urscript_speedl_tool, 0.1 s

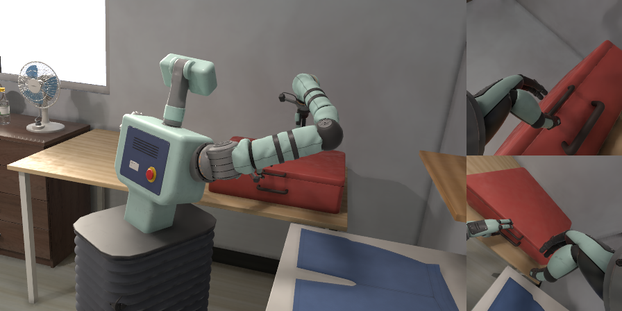R 273 396 1529, -6 98 -17, 30 18 94, 35, tips 13 15 104, 18 63 105, 3 63 106. L 183 587 1638, 45 71 55, -45 71 -55, 48, tips 12 -9 104, 18 -70 105, 3 -70 105. Base. Camera 748, 2 31 95, 100 -8 0

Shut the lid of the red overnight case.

speedl(in_tool([0.000, 0.000, 0.000, 0.00, 0.00, 0.00]), a=5) # right
rq_move(132) # right
set_thumb([-0.001, -0.014, 0.000]) # right
set_index([0.000, 0.019, 0.000]) # right
set_middle([0.000, 0.015, 0.000]) # right
speedl(in_tool([-0.030, -0.014, -0.092, -0.10, 0.07, 0.05]), a=5) # left
rq_move(94) # left
set_thumb([0.000, 0.014, 0.000]) # left
set_index([0.001, -0.016, 0.000]) # left
set_middle([0.000, -0.009, 0.000]) # left
set_base([0.000, 0.000, 0.00])
